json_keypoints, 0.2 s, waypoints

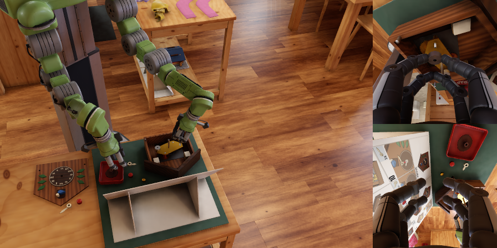R 570 -262 224, 13 21 -97, -86 51 0, 29, tips 19 -22 147, 18 22 147, -18 22 147, -18 -23 146. L 573 55 105, -31 -24 -92, 63 -78 -1, 17, tips 18 16 146, 18 -17 146, -18 -7 146, -18 3 146. Base. Camera 1287 -717 1277, -45 53 -72, 74 68 3
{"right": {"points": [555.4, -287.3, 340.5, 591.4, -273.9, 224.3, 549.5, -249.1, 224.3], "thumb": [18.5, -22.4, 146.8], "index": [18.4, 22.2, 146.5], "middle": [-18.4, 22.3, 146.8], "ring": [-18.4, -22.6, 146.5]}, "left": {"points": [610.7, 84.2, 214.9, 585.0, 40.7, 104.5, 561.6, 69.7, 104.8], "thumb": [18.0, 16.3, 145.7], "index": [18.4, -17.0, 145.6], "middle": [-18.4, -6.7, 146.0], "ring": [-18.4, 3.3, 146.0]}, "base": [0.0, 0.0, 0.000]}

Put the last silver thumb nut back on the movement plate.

{"right": {"points": [555.2, -287.5, 340.5, 591.5, -274.1, 224.3, 549.0, -249.1, 224.3], "index": [18.4, 22.6, 147.0], "middle": [-18.4, 22.5, 146.9], "ring": [-18.4, -22.5, 147.0]}, "left": {"points": [610.2, 82.9, 209.2, 580.9, 45.2, 98.5, 566.7, 62.7, 98.6], "thumb": [18.0, 0.3, 138.7], "index": [18.4, 6.7, 135.4], "middle": [-18.4, 18.1, 132.1], "ring": [-18.4, -21.7, 131.0]}, "base": [0.1, 0.0, 0.000]}
